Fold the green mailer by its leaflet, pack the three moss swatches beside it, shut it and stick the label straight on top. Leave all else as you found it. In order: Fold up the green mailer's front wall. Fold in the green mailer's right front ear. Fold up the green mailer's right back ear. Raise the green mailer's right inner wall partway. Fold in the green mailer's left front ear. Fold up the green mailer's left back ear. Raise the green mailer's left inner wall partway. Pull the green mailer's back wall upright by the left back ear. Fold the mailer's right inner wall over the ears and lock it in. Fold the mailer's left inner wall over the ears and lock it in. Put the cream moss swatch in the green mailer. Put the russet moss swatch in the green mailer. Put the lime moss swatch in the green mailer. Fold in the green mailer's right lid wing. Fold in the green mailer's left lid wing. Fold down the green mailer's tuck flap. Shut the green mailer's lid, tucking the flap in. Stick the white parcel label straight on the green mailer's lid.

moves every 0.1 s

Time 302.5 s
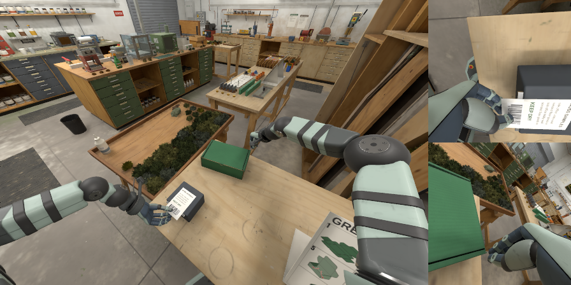C543 R545631382500600500478500598000t512534605i518542605m504541605r490542602e578556297 L452648305595530512524409535007t513471605i518452606m504450605r490452602e374580261 E500543

Lt500495500i500506500m500504500r500505500
Lt500495500m500504500r500504500
Lt500499500m500504500
Lt500500499m500505500
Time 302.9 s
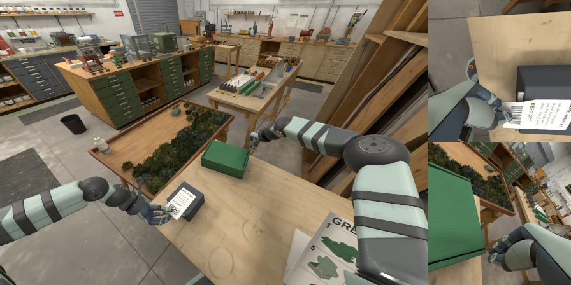C543 R545631382500600500478500598000t512534605i518542605m504541605r490542602e578556297 L452648305595530512524409535000t513468605i518457606m504453606r490457602e374580261 E500543

Lt500494498i500503499m500501499r500503500
Lt501488496i500506498m500501499r500504500
Lt502483494i499508497m500501498
Lt502484494i499508496m500504498
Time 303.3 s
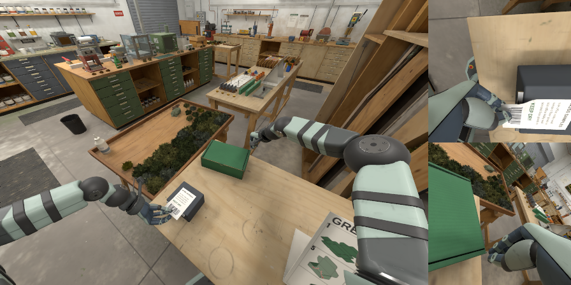C543 R545631382500600500478500598000t512534605i518542605m504541605r490542602e578556297 L452648306595530512524409535000t512466604i518459605m504453605r489461603e374580261 E500543

Lt502487496i499507497m500504498
Lt502490497i499506498m500503499
hold
hold
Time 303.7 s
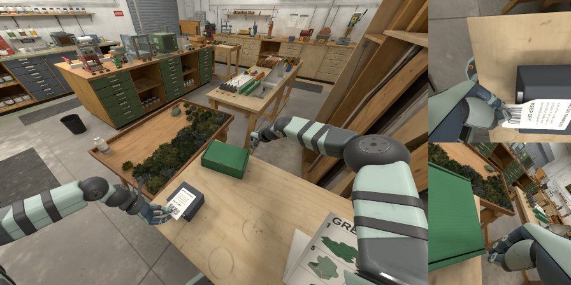C543 R545631382500600500478500598000t512534605i518542605m504541605r490542602e578556297 L452648306595529512524409535000t512466605i517458605m503453605r490461602e374580261 E500543

L500497499
L499493498
L498491498
L497491498t502489496i500508497
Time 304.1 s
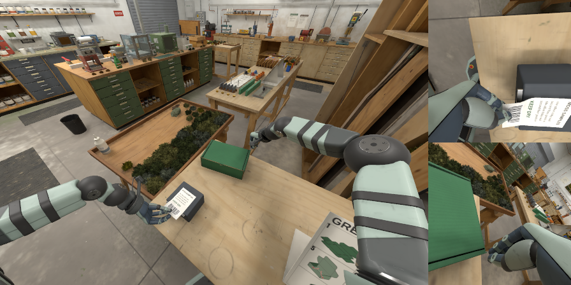C543 R545631381500600500478500598000t512534605i518542605m504541605r490542602e578556297 L452646305595530512524410535000t513466605i517458605m503454605r490461602e373579260 E500543

L497487499501501500500t502490496i500507497
L496483499
L496479499
L496478498t501490497
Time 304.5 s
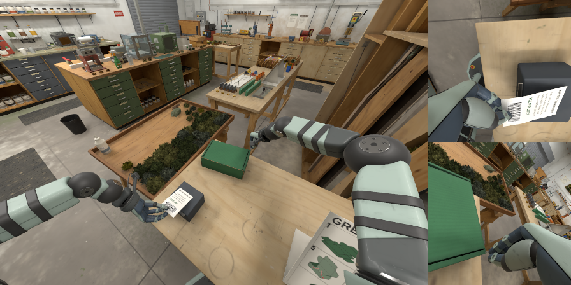C543 R545631382500600500478500598000t512534605i518542605m504541605r490542602e578556297 L450639305595530512524409534000t513466604i518458605m503454605r490461602e373577258 E500543

L495475498
L493471498
L492468498
L492469498
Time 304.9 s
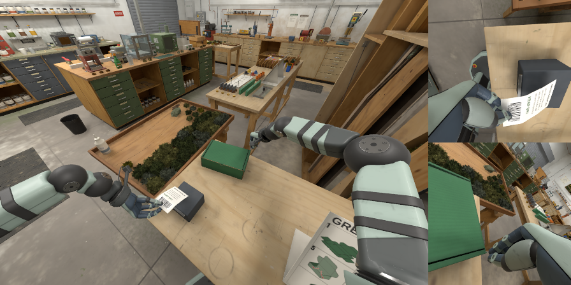C543 R545631382500600500478500598000t512534605i518542605m504541605r490542602e578556297 L447628305595530512525409534000t513466605i518458605m503454605r490461602e372575254 E500543

L495480498
hold
hold
hold
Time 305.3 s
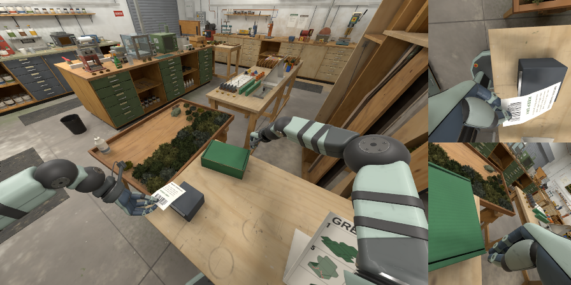C543 R545631382500600500478500598000t512534605i518542605m504541605r490542602e578556298 L445623305595530512525409534000t513466605i518458605m503454605r490461602e371573253 E500543

hold
L516500515500499500500
L532500532500497499500
L541501541499496499500e522496550
